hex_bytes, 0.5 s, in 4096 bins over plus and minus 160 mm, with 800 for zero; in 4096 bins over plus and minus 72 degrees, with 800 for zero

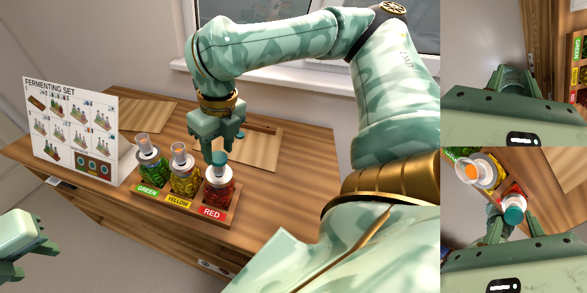R -4 292 271, 0 100 -1, 76 0 65, 49. L -321 352 70, -12 98 12, 71 0 71, 40. Base. Head -40 45. Camera 521, 0 71 71, 100 0 0

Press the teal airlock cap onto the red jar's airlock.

8007FF7E4800800800EB3800800800800800800A22800800800800800
